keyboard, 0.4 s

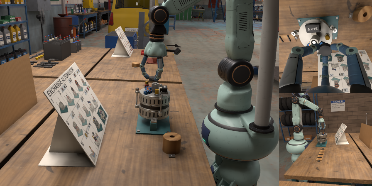R 69 303 1104, -3 100 0, -60 -2 -80, 34, tips 0 -25 146, 21 12 146, -23 12 146. Base. Camera 536, 1 32 95, 100 -3 0

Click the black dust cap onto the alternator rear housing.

> d10 f4 w31 q2 x15
